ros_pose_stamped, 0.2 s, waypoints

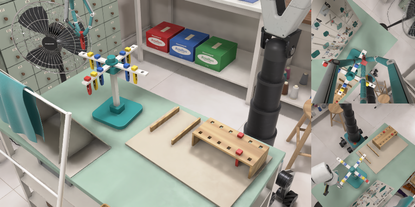R 657 -480 346, -1 1 -100, -96 -27 1, 14, tips 0 -11 199, 14 8 198, -12 8 199. Base. Camera 1234 598 907, -52 -60 -61, -74 67 -2
pose: {position: {x: 0.6569, y: -0.4802, z: 0.3460}, orientation: {x: 0.796, y: -0.605, z: -0.005, w: 0.000}}
gripper: {position: 0.0145}
thumb: {thumb_x: 0.0000, thumb_y: -0.0107, thumb_z: 0.1987}
index: {index_x: 0.0139, index_y: 0.0078, index_z: 0.1984}
middle: {middle_x: -0.0120, middle_y: 0.0077, middle_z: 0.1989}
base: {forward: 0.0000, left: 0.0000, turn_left: 0.000}

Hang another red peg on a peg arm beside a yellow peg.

pose: {position: {x: 0.6574, y: -0.4821, z: 0.3340}, orientation: {x: 0.796, y: -0.606, z: -0.001, w: 0.001}}
gripper: {position: 0.0004}
thumb: {thumb_x: 0.0000, thumb_y: -0.0047, thumb_z: 0.1966}
index: {index_x: 0.0029, index_y: 0.0038, index_z: 0.1954}
middle: {middle_x: -0.0010, middle_y: 0.0017, middle_z: 0.1949}
base: {forward: 0.0002, left: 0.0000, turn_left: 0.000}
